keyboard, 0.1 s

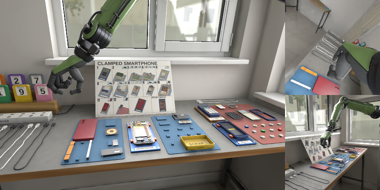R -248 182 520, -3 100 0, -99 -3 -14, 9, tips 18 30 107, 18 64 107, 6 43 74, -10 40 66. Base. Camera 375, 1 32 95, 100 -2 0

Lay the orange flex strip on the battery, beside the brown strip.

> d1 f10
